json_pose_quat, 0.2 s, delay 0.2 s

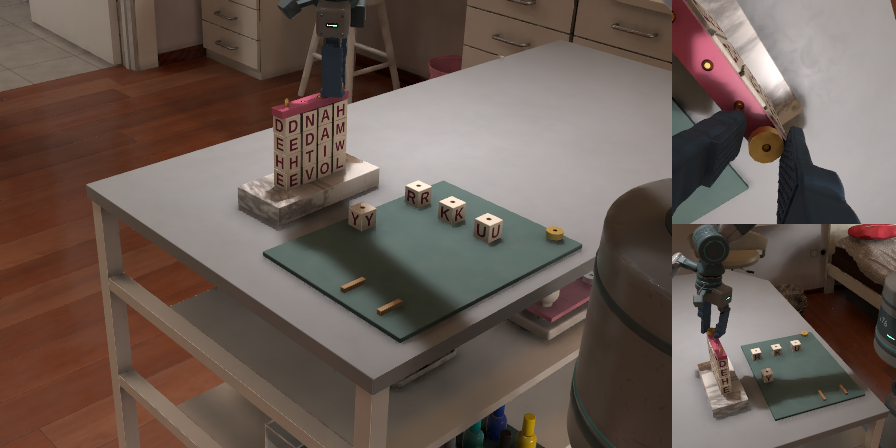R 746 -18 182, 15 -13 -98, 74 -64 20, 31. Base. Camera -387 827 679, 70 -53 -47, -59 -81 2
{"arm": {"position": [0.746, -0.018, 0.182], "rotation": [0.089, 0.906, 0.413, 0.042], "gripper": 0.031}, "base": [0.000, 0.000, 0.000]}

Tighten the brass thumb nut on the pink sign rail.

{"arm": {"position": [0.750, -0.015, 0.181], "rotation": [0.080, 0.823, 0.560, 0.057], "gripper": 0.028}}
